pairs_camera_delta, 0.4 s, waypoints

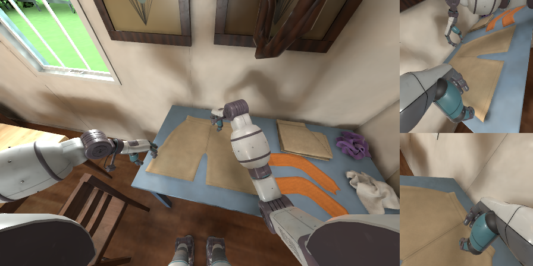R 103 -44 827, 1 62 78, -33 -74 59, 39, tips 22 29 152, 30 88 154, 6 90 154. L -274 133 692, -1 62 79, -77 50 -40, 48, tips 22 -24 153, 29 -92 155, 6 -92 155. Base. Head 0 52. Camera 1541, 0 -61 -79

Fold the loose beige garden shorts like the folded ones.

R: position x=-118 y=-74 z=+68 rotation rx=+0.2 ry=-5.6 rz=-6.5 grip=+9 thumb thumb_x=+0 thumb_y=-5 thumb_z=+1 index index_x=+0 index_y=+5 index_z=+1 middle middle_x=+0 middle_y=+3 middle_z=+0 | L: position x=+0 y=+12 z=+29 rotation rx=-0.2 ry=+2.7 rz=+3.2 grip=+1 thumb thumb_x=+0 thumb_y=+1 thumb_z=+1 index index_x=+0 index_y=+0 index_z=+0 middle middle_x=+0 middle_y=+0 middle_z=+0 | base forward=+0 left=+0 turn_left=+0.0 | head pan=+0.1 tilt=+0.0
